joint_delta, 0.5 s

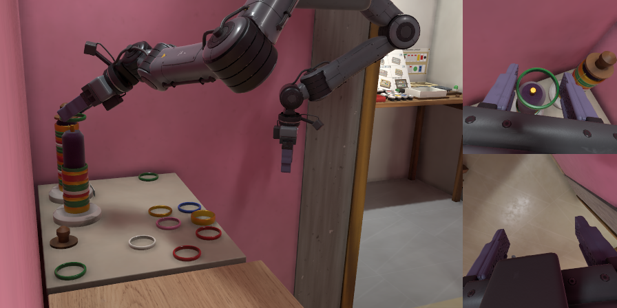R joints -55 9 -12 118 10 -63 6, 79 -214 39, 0 0 -100, 0 -100 0, 94. L joints 20 48 -54 112 11 -55 -123, 558 221 261, 82 0 -57, 0 -100 0, 58. Torso joints 615. Base. Camera 28 1309 519, 14 -95 -29, -99 -15 3

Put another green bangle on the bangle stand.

R500501500500501500500500 L497501492483511519499496 B500500500
